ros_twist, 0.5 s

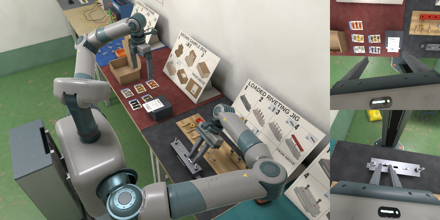R 434 -51 877, -56 0 -83, 1 100 0, 25. L 424 411 1091, 0 0 -100, 16 -99 0, 128. Base. Camera 28 -600 1804, 33 66 -68, 87 -49 -4

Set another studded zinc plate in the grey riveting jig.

right_twist: {linear: {x: -0.005, y: 0.000, z: -0.007}, angular: {x: -0.01, y: -0.93, z: 0.00}}
right_gripper: {position: 0.022}
left_twist: {linear: {x: 0.001, y: 0.000, z: 0.000}, angular: {x: 0.00, y: 0.00, z: 0.00}}
left_gripper: {position: 0.128}
cmd_vel: {linear: {x: 0.000, y: 0.000}, angular: {z: 0.000}}
